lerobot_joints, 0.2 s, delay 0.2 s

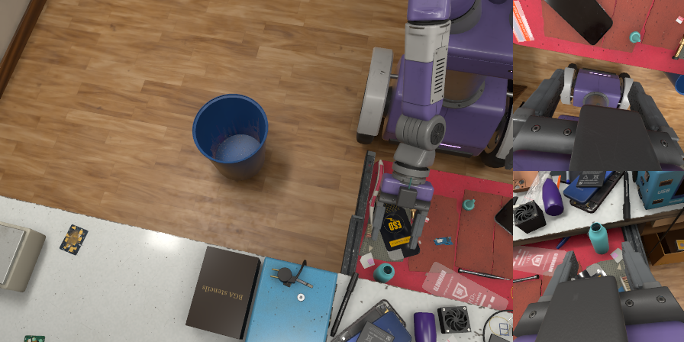R joints -10 39 -11 101 29 -18 -38, 661 -171 803, 83 0 -56, 0 -100 0, 65. L joints -28 32 -11 86 -14 69 24, 480 66 869, 0 0 -100, 0 -100 0, 94. Torso joints 19. Camera 903 -308 1762, -31 -17 -93, -24 97 -9
{"right_j1.pos": -10.0, "right_j2.pos": 38.6, "right_j3.pos": -11.1, "right_j4.pos": 101.5, "right_j5.pos": 29.1, "right_j6.pos": -17.8, "right_j7.pos": -38.1, "right_grip.pos": 69, "left_j1.pos": -27.7, "left_j2.pos": 32.4, "left_j3.pos": -10.7, "left_j4.pos": 86.1, "left_j5.pos": -14.2, "left_j6.pos": 69.1, "left_j7.pos": 24.3, "left_grip.pos": 100, "t1.pos": 19.3}

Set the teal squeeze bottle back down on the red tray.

{"right_j1.pos": -15.5, "right_j2.pos": 31.3, "right_j3.pos": -15.4, "right_j4.pos": 107.7, "right_j5.pos": 33.5, "right_j6.pos": -16.3, "right_j7.pos": -41.0, "right_grip.pos": 69, "left_j1.pos": -27.8, "left_j2.pos": 32.3, "left_j3.pos": -10.7, "left_j4.pos": 86.2, "left_j5.pos": -14.3, "left_j6.pos": 69.0, "left_j7.pos": 24.3, "left_grip.pos": 100, "t1.pos": 19.5}
